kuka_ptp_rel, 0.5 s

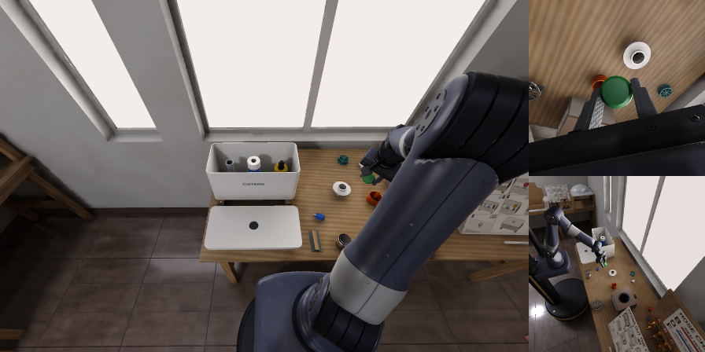R joints 30 30 94 5 43 9, 473 -223 235, 22 -6 -97, 66 75 10, 39. Torso joints 532. Base. Camera 17 153 802, 63 0 -77, 0 -100 0

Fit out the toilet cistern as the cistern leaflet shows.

PTP_REL {A1 -10.45, A2 -3.51, A3 0.55, A4 11.15, A5 1.71, A6 38.56}
GRIP(27.7)
